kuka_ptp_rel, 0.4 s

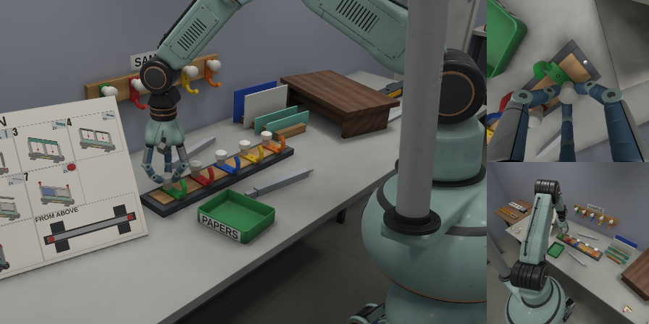R joints -28 46 88 -6 41 13, 478 260 67, -1 -1 -100, 95 32 -1, 25, tips 0 -21 146, 21 8 145, -16 8 146. Torso joints 279. Base. Camera -363 905 662, 60 -65 -47, -72 -69 4

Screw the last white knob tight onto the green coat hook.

PTP_REL {A1 0.20, A2 -0.07, A3 0.12, A4 0.53, A5 -0.18, A6 8.72}
GRIP(9.0)
SET_index({index_x -0.1, index_y 2.7, index_z 1.2})
SET_middle({middle_x -0.6, middle_y -2.3, middle_z -0.6})
